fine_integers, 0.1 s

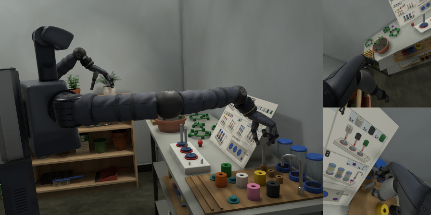R 729 -488 129, 0 0 -100, 80 -61 0, 24, tips 15 26 124, 24 66 125, 7 65 125, -10 40 66, -21 39 60. L 403 378 313, 0 0 -100, -98 18 0, 96, tips 15 12 123, 21 -106 124, 4 -106 125, -13 -107 122, -28 -104 102. Base. Camera -161 -1180 502, 51 83 -20, 84 -53 -5
72859,-48831,12908,28133,13937,31,2445,1505,2646,12396,2384,6635,12522,653,6547,12523,-971,4042,6604,-2145,3911,5970,40348,37834,31325,-20128,24081,15,9600,1511,1200,12309,2106,-10567,12423,401,-10621,12529,-1251,-10689,12155,-2812,-10439,10221,0,0,0

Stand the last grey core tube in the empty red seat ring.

72943,-48847,11865,28139,13932,45,1823,1504,2922,12395,2384,6186,12522,653,6047,12522,-989,4065,6589,-2113,3919,5947,40356,37838,31312,-20131,24079,20,9600,1510,1200,12309,2106,-10567,12423,401,-10621,12529,-1251,-10689,12155,-2812,-10439,10221,0,0,6
